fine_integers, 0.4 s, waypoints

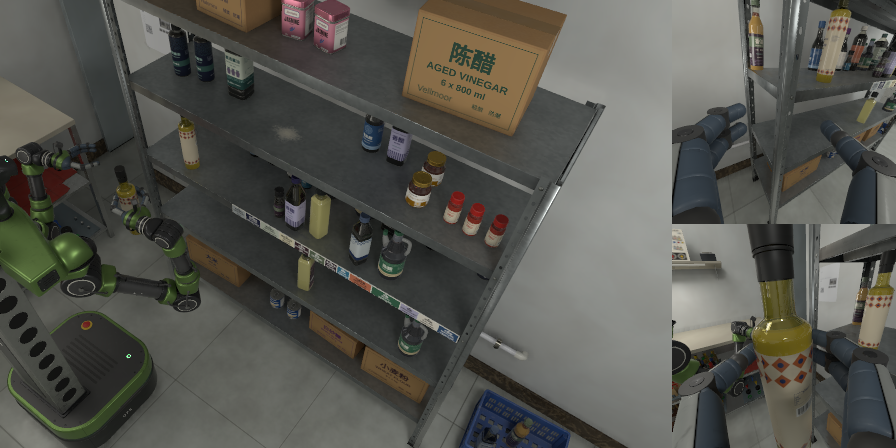R 350 -174 1128, 48 88 1, 88 -48 0, 52, tips 0 -35 144, 12 34 146, -12 34 146. L 507 232 977, 84 -53 -9, -53 -85 0, 82, tips 0 50 145, 12 -49 147, -12 -49 146. Base. Camera -385 -1367 2442, 59 31 -74, 54 -84 8
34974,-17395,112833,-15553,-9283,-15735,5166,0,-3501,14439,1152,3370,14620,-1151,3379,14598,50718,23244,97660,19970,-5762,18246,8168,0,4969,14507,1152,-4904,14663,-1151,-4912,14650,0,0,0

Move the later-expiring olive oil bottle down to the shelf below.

42299,-20511,98563,-18012,-6869,-18138,3715,0,449,12864,1152,76,13522,-1152,84,13503,50715,23273,97656,19961,-5753,18256,8139,0,5007,14502,1151,-4869,14665,-1151,-4963,14646,8,-7,0
